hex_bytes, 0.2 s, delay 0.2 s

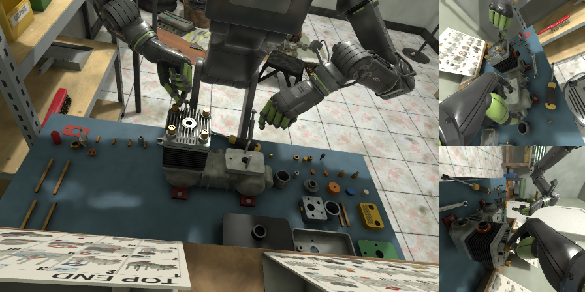R -19 440 509, 21 61 -76, 97 -5 22, 0, tips 8 54 119, 18 51 123, 7 44 66, -10 41 61, -21 39 56. L 234 479 522, 0 100 0, 95 0 30, 39, tips 15 -10 124, 15 -84 125, 7 -43 74, -10 -40 66, -21 -39 60. Base. Camera 662, 13 74 66, 98 -18 0

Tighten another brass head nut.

7FC80A804800800800FFF7E46B08787D09248818008008008047FF8188007F48187FA8098028008008009758008008008008008008008008008008008008008008008067FE802
